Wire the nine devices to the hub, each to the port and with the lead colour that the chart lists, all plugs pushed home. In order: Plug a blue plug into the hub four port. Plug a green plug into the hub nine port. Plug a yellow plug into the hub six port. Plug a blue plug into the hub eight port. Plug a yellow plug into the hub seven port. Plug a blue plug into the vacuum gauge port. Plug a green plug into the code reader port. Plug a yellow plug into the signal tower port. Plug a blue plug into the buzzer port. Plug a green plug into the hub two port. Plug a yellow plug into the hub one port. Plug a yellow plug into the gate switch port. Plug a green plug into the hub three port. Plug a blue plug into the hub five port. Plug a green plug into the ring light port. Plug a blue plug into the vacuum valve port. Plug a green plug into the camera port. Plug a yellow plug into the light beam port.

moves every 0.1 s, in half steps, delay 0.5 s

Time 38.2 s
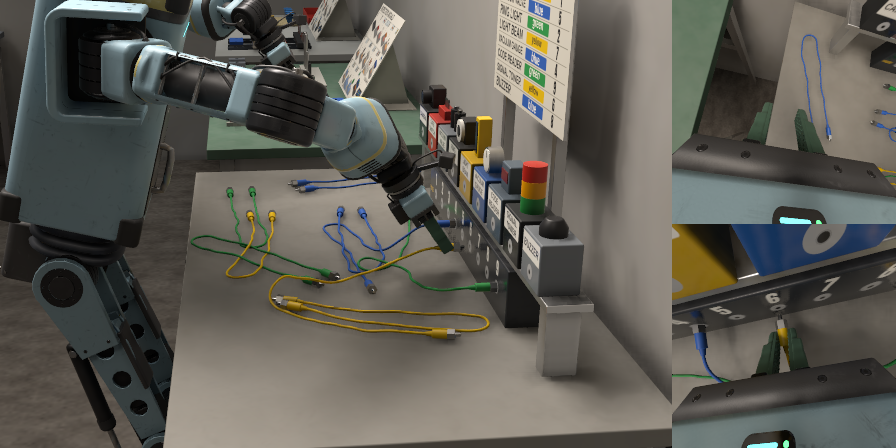C519 R547652647554584506510500401013e481575582 L483617801556583506510500401033e384571834

R514498503
R514500503
R512498499502500499500
hold
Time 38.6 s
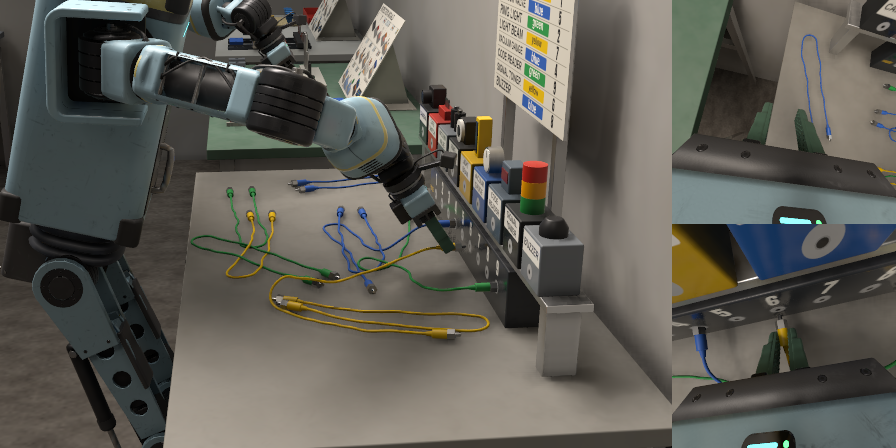C519 R548652646554584506510500401013e482575582 L483617801556583506510500401033e384571834

hold
R514498500
R520498501
R524498500
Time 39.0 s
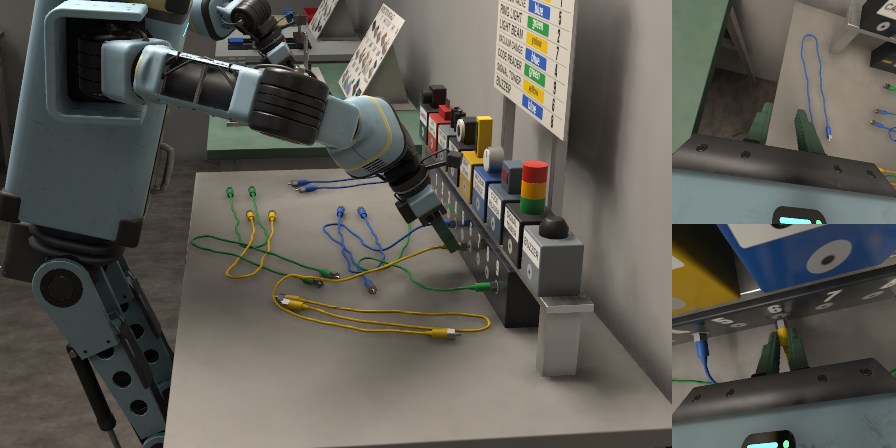C519 R550652647553585506510500401013e482575583 L483617801556583506510500401033e384571834

R526498499
R519498499
hold
R508498497e500494500
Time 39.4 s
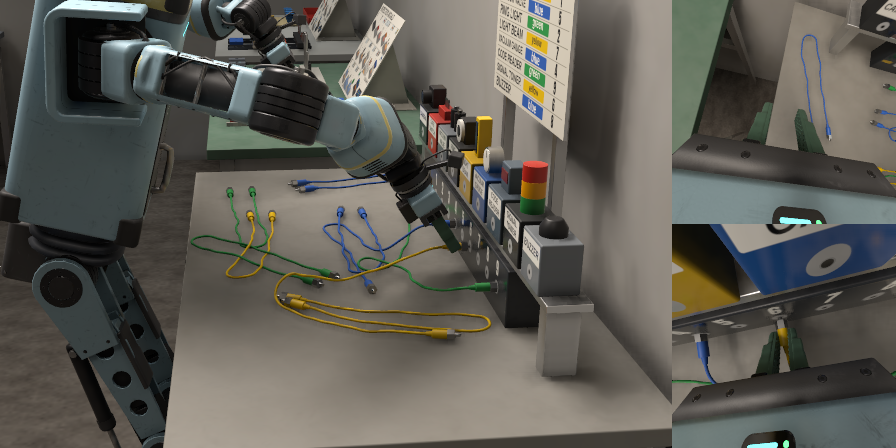C519 R550652647553585506511501401013e483575583 L483617801556583506510500401033e384571834

R498498497
R496498498
R496498498
hold
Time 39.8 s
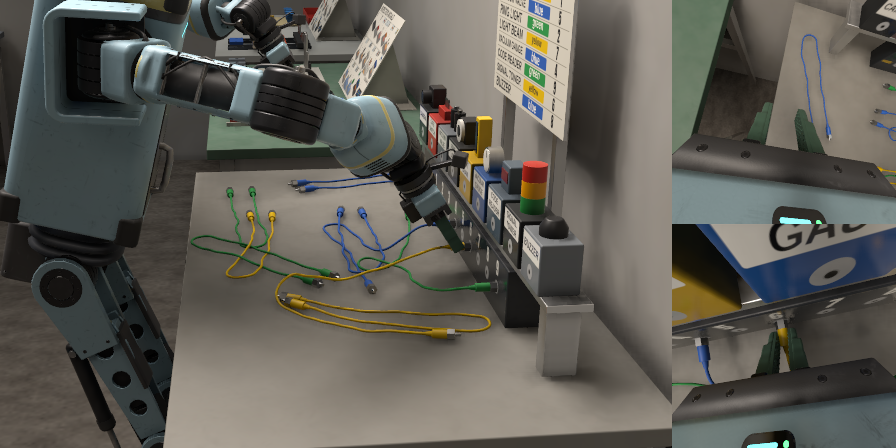C519 R552652647552585506511501401013e483575584 L482617801556583506510500401033e384571834

hold
R500500500500500500500
hold
hold
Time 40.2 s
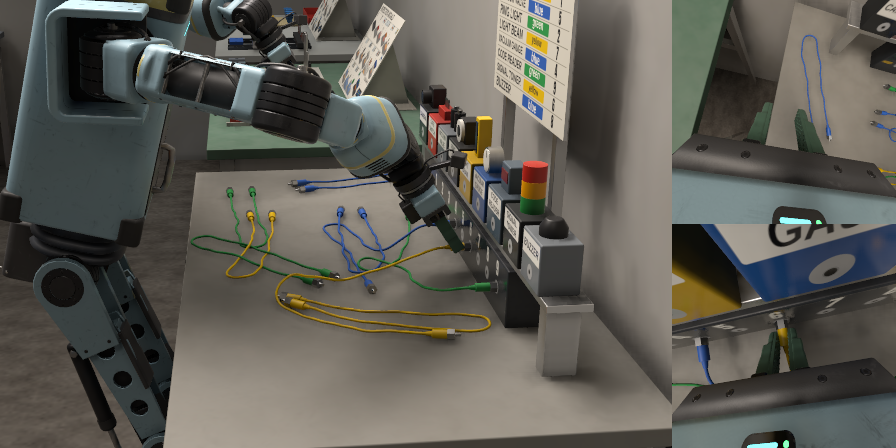C519 R552652647553584506511501401013e483574584 L483617801555583506510500401033e384571834

hold
R499500498500500500513
hold
hold
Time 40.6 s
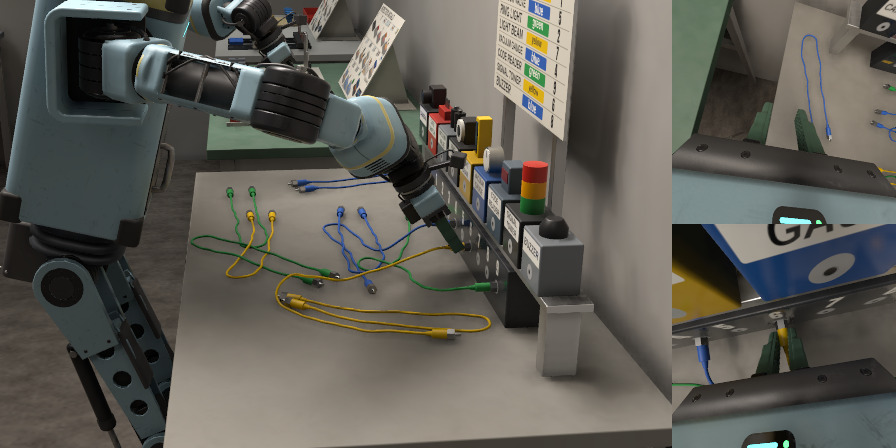C519 R552652647554584507511501401013e483575584 L483617801556583506510500401033e384571834

hold
R498498501500500500507
R484480498
R468458495
R451448495
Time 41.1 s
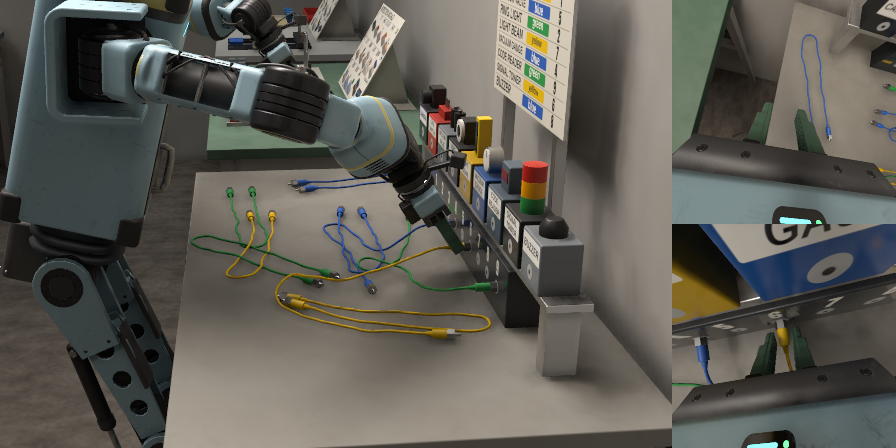C519 R551652647554584507511501401026e483575584 L483617801555583506510500401033e384571834

R439452495
R438468508498490501500e482480474
R444488528498476501500e491486487
R450502565500452500500e501494502
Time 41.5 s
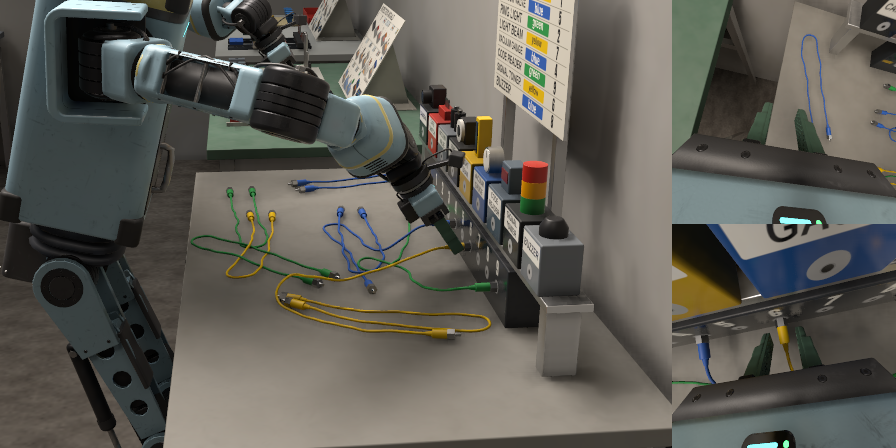C519 R550651647554584507511501401033e482574583 L483617801555583506510500401033e384571834

R452504597500430500500e512494518
R455504615500418500500e525488536
R460502619500414500500e531482546
R465502613502418499500e535480556
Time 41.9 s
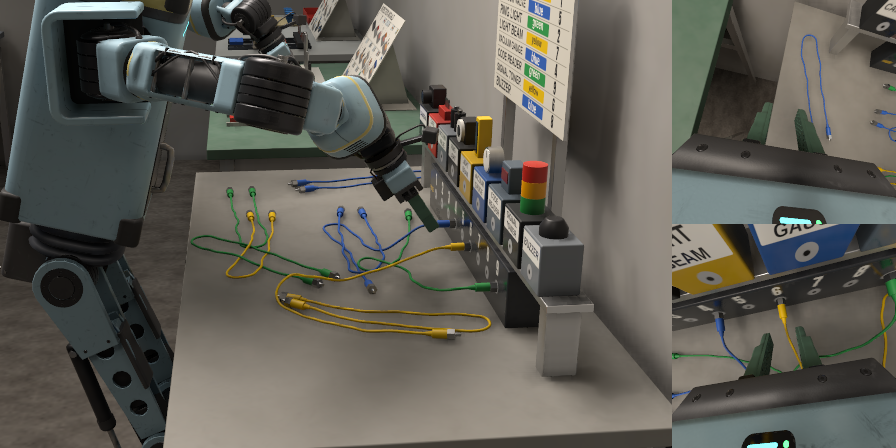C519 R538641647554584508514500401033e477569575 L483617801556583506510500401033e384571834

R467502605502426499500e536470567
R469502596500430500500e536470575
R473502588500436500500e531488571
R474512583500440500500e525530558
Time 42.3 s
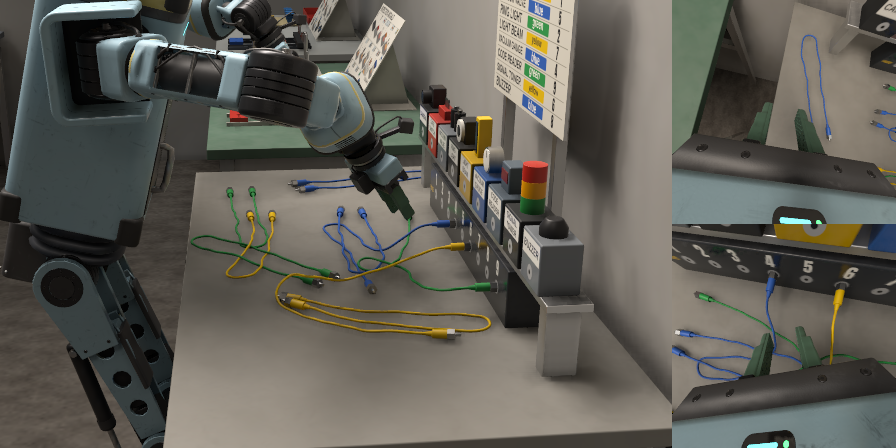C519 R527641665544584531558500418033e480567579 L483617801556583506510500401033e384570834

R476518582502442499500e519568553
R473540581500444500500e515588562
R477556569500454500500e510578565
R488554542502476499500e503552547
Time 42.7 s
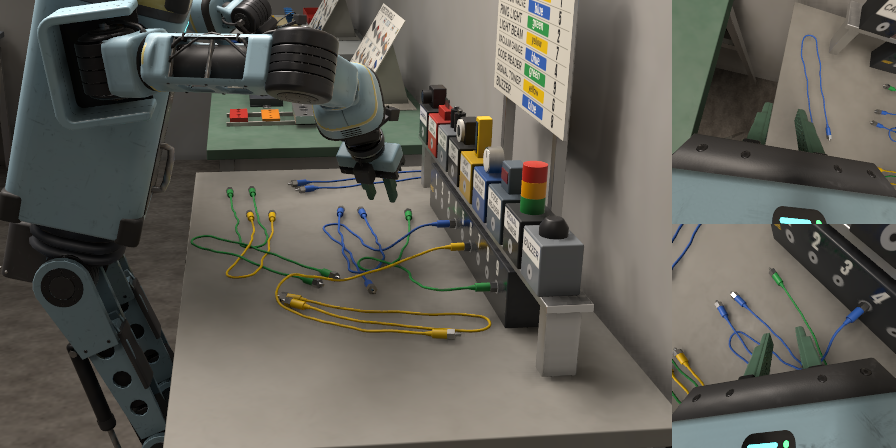C519 R519641688521583551593500463033e488561593 L483617801556583506510500401033e384570834

R495542518502492499500e499530523
R498520504
hold
hold
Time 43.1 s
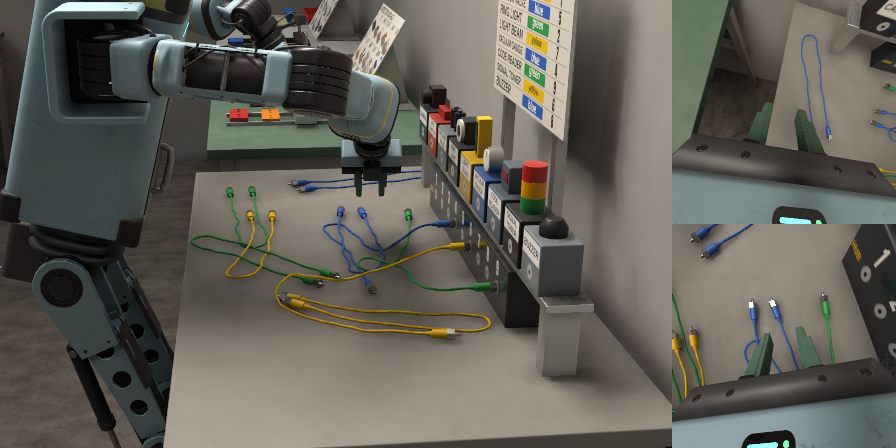C519 R514646706497583555600500506033e492574607 L483617801555583506510500401033e384571834

R502500499
R502504506
R500512522
R497522531
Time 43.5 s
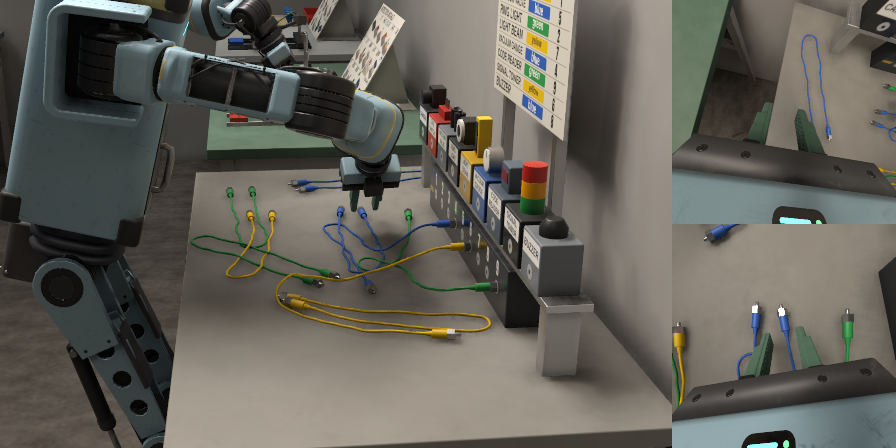C519 R512655712490583555598500517033e493582614 L483617801555583506510500401033e384570834

R498530526
R498530516
hold
R500506500
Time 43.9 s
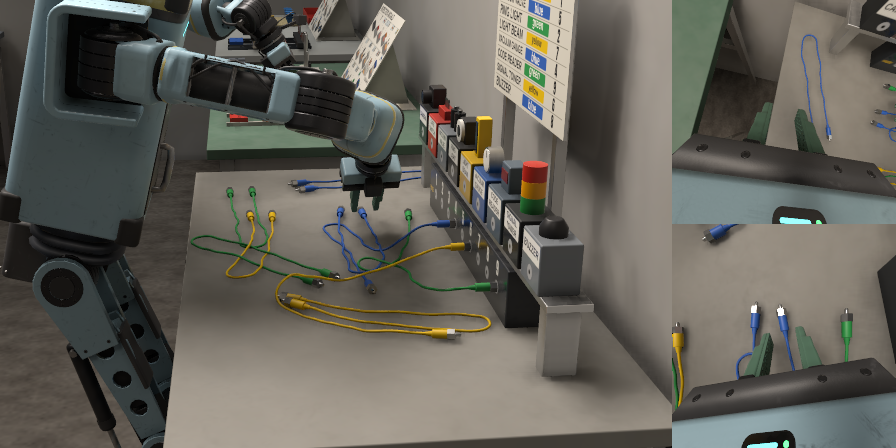C519 R512655713491583555599499517033e493582614 L483617801556583506510500401033e384570834

hold
R500506500498500501467
hold
hold
